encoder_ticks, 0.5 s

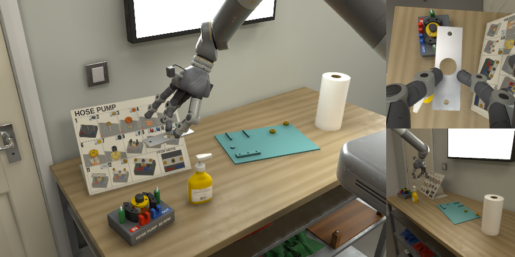R joints -57 44 -45 101 51 75 -53, 547 368 1065, -8 51 -86, 99 15 0, 21, tips 0 -24 176, 30 95 177, 0 20 178, -30 95 176. Torso joints 877. Base. Camera -308 716 1535, 80 -38 -46, -44 -90 -1
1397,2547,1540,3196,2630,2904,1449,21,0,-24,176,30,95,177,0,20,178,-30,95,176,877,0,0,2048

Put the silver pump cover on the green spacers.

1307,2589,1579,3169,2688,2851,1496,6,0,-3,167,30,94,177,0,-12,163,-30,95,176,876,0,0,2048
